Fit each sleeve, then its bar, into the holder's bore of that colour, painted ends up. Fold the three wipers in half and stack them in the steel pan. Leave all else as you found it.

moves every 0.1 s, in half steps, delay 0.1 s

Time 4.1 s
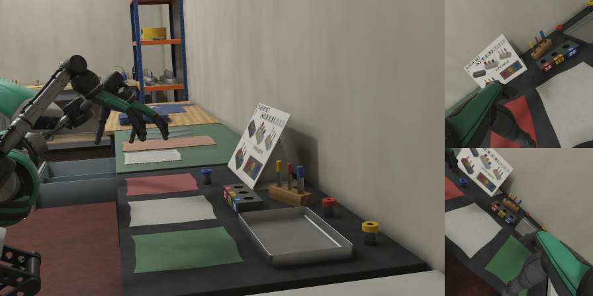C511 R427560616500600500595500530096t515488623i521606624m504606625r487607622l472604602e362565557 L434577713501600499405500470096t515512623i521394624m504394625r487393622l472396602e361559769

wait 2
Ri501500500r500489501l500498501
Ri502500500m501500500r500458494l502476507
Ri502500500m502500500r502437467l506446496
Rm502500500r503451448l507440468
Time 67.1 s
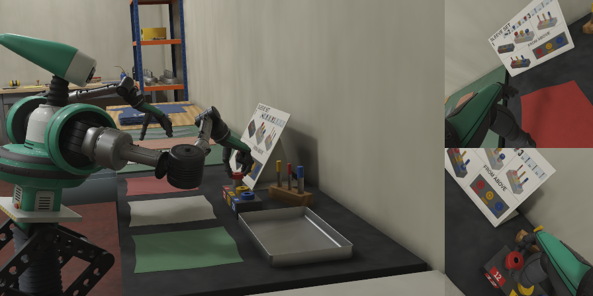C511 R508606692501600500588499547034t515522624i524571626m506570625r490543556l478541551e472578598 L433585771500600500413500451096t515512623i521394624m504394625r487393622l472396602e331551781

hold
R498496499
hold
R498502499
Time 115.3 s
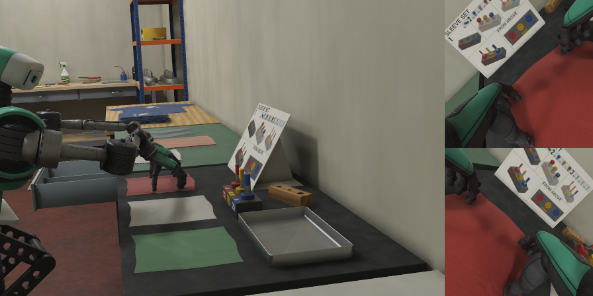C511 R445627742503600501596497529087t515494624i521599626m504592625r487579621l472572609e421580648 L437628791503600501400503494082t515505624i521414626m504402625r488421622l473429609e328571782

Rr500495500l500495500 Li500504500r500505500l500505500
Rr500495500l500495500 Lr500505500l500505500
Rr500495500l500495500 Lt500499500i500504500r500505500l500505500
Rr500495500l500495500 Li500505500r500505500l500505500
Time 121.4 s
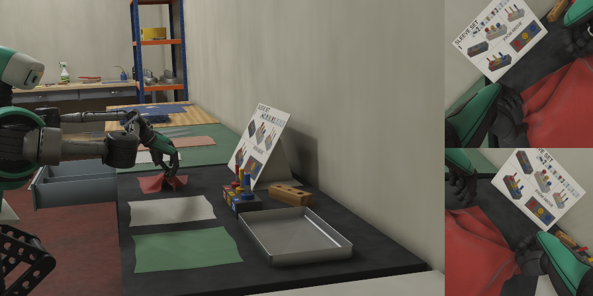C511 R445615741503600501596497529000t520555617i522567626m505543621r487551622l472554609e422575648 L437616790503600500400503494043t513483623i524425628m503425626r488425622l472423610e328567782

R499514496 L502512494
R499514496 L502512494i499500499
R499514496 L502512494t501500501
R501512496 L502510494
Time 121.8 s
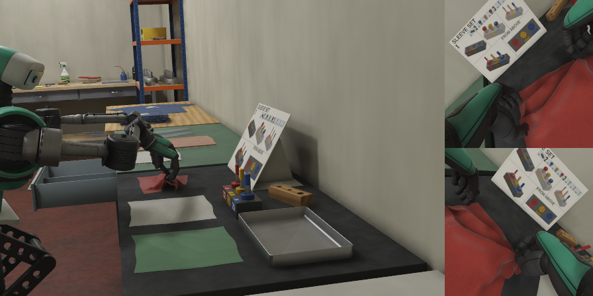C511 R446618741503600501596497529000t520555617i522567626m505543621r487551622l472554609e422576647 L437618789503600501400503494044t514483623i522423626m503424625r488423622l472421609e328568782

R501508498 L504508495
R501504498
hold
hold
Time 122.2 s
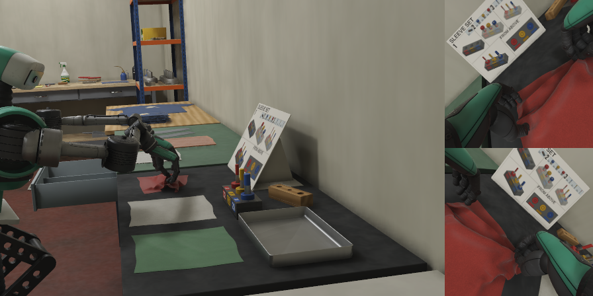C511 R446620740503600501596497529000t520555617i522567626m505543621r487551622l472554609e422577646 L438620788503600500400503494045t515483624i521423626m503424625r488423622l472421609e329568782

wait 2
L498510499
L498522499e500502500
L498536499e502506499
L500538500
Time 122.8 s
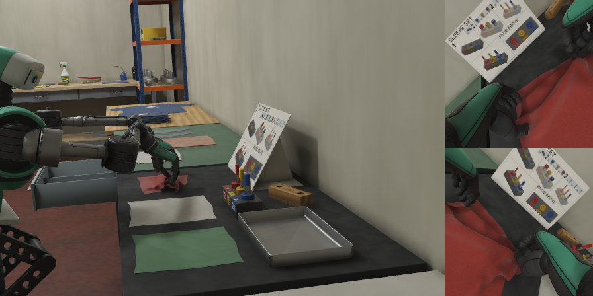C511 R446620740503600501596497529000t520555617i522567626m505543621r487551622l472554609e422577646 L438622788503600500400503494044t515483624i521423626m503424625r488423622l472421609e329569782

L500532500
L500522500
L498514499m501500500
hold
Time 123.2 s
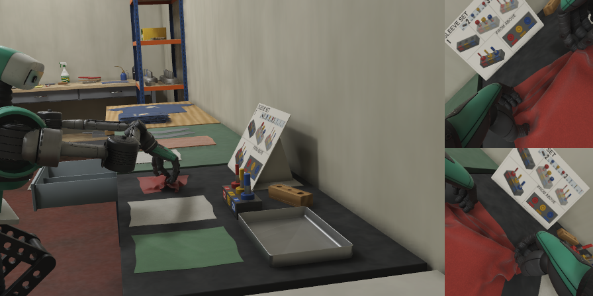C511 R446620740503600501596497529000t520555617i522567626m505543621r487551622l472554609e422577646 L438627788503600501400503494045t515484624i521423626m503424625r488423622l472421609e329570781

Lt501499500
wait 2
L498510501
Lt501497501i500503500m500503500r500503500l500504500
Lt501495500i500505500m500505500r500506500l500506500
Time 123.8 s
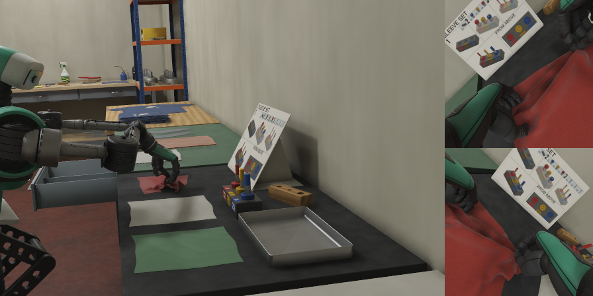C511 R446620740503600501596497529000t520555617i522567626m505543621r487551622l472554609e422577646 L438627788503600501400503494045t514483624i521423626m504424625r488423622l472421609e330571781

Li500505500m500505500l500506500
L499510502t501495500i500506500m500505500r500506500l500505500
Lt501500500i500506500m500505500r500506500l500505500
Li500506500m500505500r500506500l500505500
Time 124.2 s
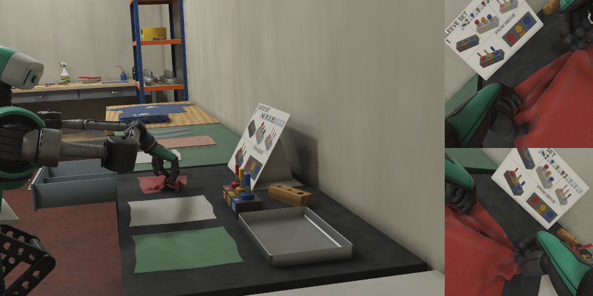C511 R446620740503600501596497529000t520555617i522567626m505543621r487551622l472554609e422577646 L438627788503600501400503494038t514483625i521429626m504430625r488431622l472429609e329571781

Lt501499500i500506500m500505500r500506500l500505500
Li500506500m500505500r500506500l500505500
Li500506500m500505500r500506500l500505500
Li500507500m500505500r500506500l500505500
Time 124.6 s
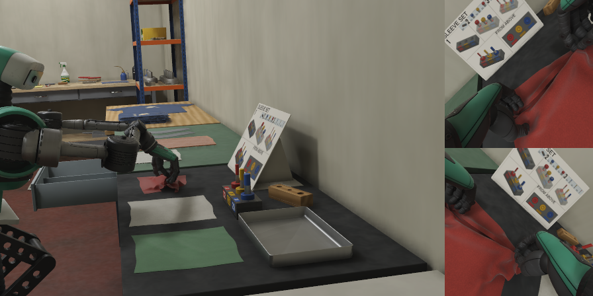C511 R446620740503600501596497529000t520555617i522567626m505543621r487551622l472554609e422577646 L438627788503600501400503494032t514483624i521436626m504436625r488438622l472435609e330571781

Li499507500m500505500r500506500l500505500
Li499508499m500506500r500506499l500505500
Li500504499m500506500r500506499l500505500
Lm500506500r500506500l500505500
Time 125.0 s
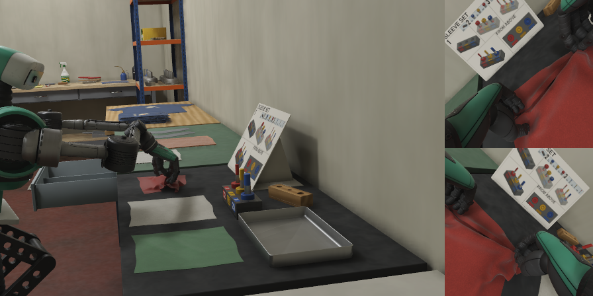C511 R446620740503600501596497529000t520555617i522567626m505543621r487551622l472554609e422577646 L439627788504600501400504494028t514484625i521440627m504441626r488446622l472442609e330571781

L496510501499500502500t501493500i500505499m500502499r500503500l500505500
Lt502479496i499512496m500506497
Lt503465490i498519493m500510495r500501500l501503500
L498510501t505456483i498522490m500512495l501502500
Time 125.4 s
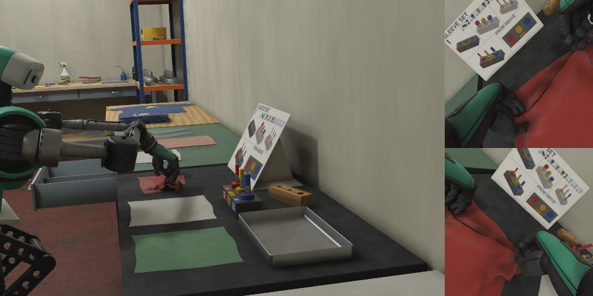C511 R446620740503600501596497529000t520555617i522567626m505543621r487551622l472554609e422577646 L438627788503600500400503494012t515475624i521449624m504446624r488450621l472447609e329571781

Li499518491m501510496r500503500l500503500
Lt504468485i499519491m501509497
Lt504467484i498520490m501510496
Lt503466484i498521490m500511496
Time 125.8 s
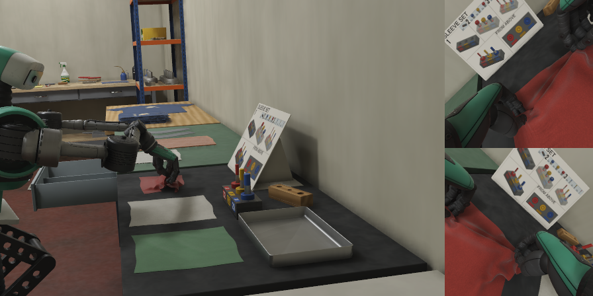C511 R446620740503600501596497529000t520555617i522567626m505543621r487551622l472554609e422577646 L438627788503600500400503494000t516466623i521452624m505451624r488453622l472450609e329571781

Lt503465483i497521489
Li497522488m498511495
R500500500 Lt503463482
L498506501i497521489
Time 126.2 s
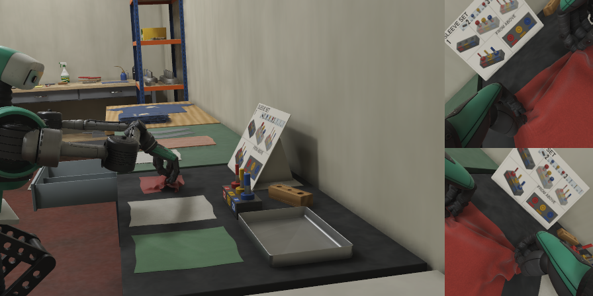C511 R446620740503600501596497529000t520555617i522567626m505543621r487551622l472554609e422577646 L438627788503600500400503494000t517467623i521453624m506453624r488453622l472451609e329571781

L497502503t504462482m500511495
L499496504t504462481
L499494504t504461480
L499488502
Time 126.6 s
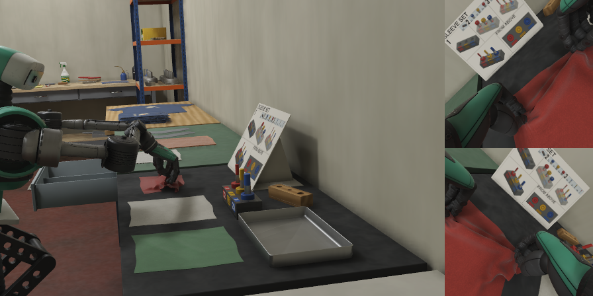C511 R446620740503600501596497529000t520555617i522567626m505543621r487551622l472554609e422577646 L438627788503600500400503494000t516467624i521453624m505454625r488453622l472451609e329570781

L499480502
R500496500 L500470500
R500492500 L498462499t504460481
R500482500 L498456499
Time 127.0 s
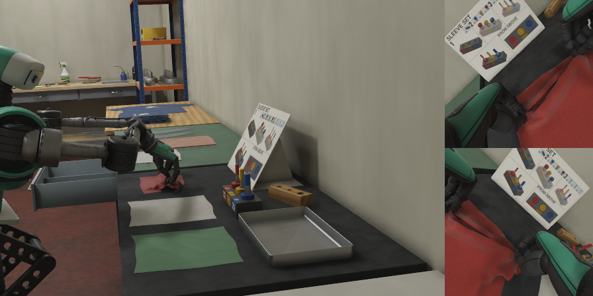C511 R446620740503600501596497529000t520555617i522567626m505543621r487551622l472554609e422577646 L438622788503600500400503494000t517467624i521453624m505454625r488453622l472451609e329569782

R498468499 L500452500t504460480
R498462499 L501458498i497522488m501511493
R500468500 L501470498
R500482500 L500484500
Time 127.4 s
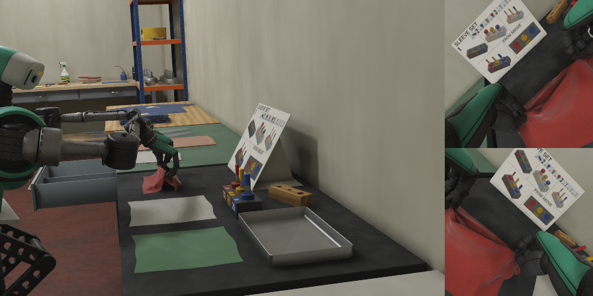C511 R446613740503600501596497529000t520555617i522567626m505543621r487551622l472554609e422575646 L438613788503600500400503494000t517466624i521452625m503454625r488453622l472451609e329566782

hold
hold
hold
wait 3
R500488500501500498500 L498490499
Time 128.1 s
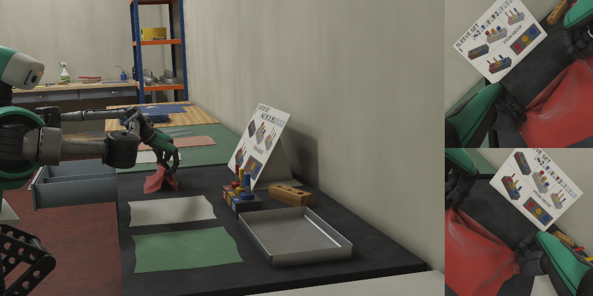C511 R446613740503600501596497529000t520555617i522567626m505543621r487551622l472554609e423574646 L438613788503600500400503494000t517466624i521452625m503454625r488453622l472451609e329566782

R500472500501500496500 L498476499501502498500
R498444501502498494500e506472500 L499452498500504494500e493480504
R498424501502496492500e506462500 L499436498500506492500
R497404503503496490500e504458501 L499416498500506492500
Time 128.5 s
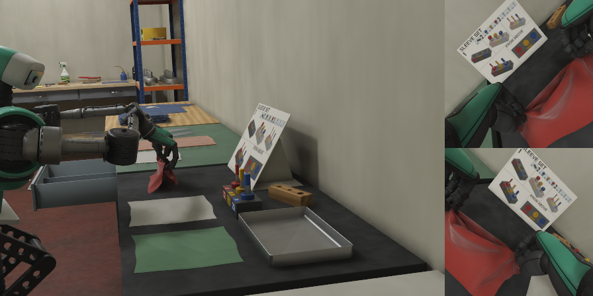C511 R446605740505600502595494530000t520555617i522567626m505543621r487551622l472554609e423572646 L438606788505600500400505496000t517466624i521452625m503454625r488453622l472451609e328564782

R497396503503496488500e502454501 L499408498501506490500
R497394503503494488500e501452504 L499402496499506489500
R502402501503496488500e499454502 L499406496499506489500
R511422497505496491500 L504416493499506489500
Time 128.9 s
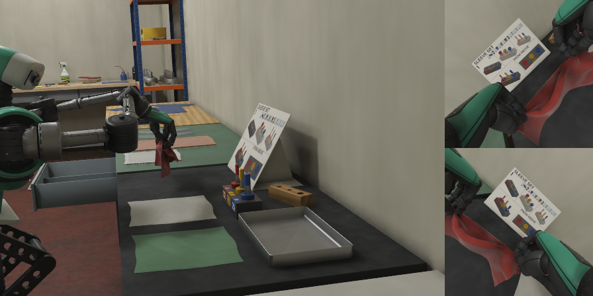C511 R445585741513599504593486533000t520555617i522567626m505543621r487551622l472554609e424563647 L438588787512599500401512500000t517466624i521452625m503454625r488453622l472451609e326559783

R523446492504494493500 L509432490500506492500
R539470486504490493500 L517454486500502492500
R558482481507484492500 L522472483500494492500
R577494472507480490500 L535486473503486490500
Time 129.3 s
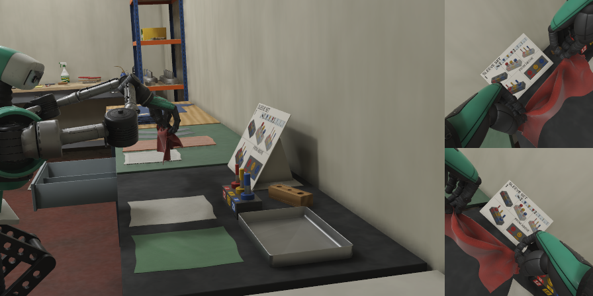C511 R451575739518598508590480538000t520555617i522567626m505543621r487551622l472554609e424558645 L440576785519598500402519502000t517466624i521452625m503454625r488453622l472451609e327555783

R593498467508476488500 L549490462504480487500
R600502465510476486500 L563496450504474485500
R602500463510476486500e513516435 L571500444503472482500
R600502463510476486500e509512442 L576500441505472483500e555488470
